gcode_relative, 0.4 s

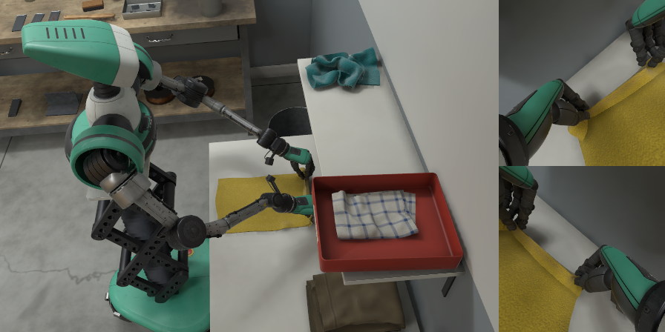R 607 -107 822, 24 9 -97, 96 15 25, 1, tips 15 37 126, 21 53 126, 4 52 127, -13 47 122, -27 49 109. L 614 67 824, 23 -13 -96, -94 22 -25, 1, tips 15 -36 126, 21 -52 126, 5 -52 128, -13 -47 122, -28 -49 109. Base. Camera 393 -1133 2241, 1 67 -74, 100 -7 -6

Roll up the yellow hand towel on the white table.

T1 G91 G1 X0.2 Y0.5 Z10.0 A-0.5 B-2.1 C-0.1 S0.0
T2 G91 G1 X0.1 Y0.5 Z10.9 A0.5 B-2.3 C0.3 S0.0
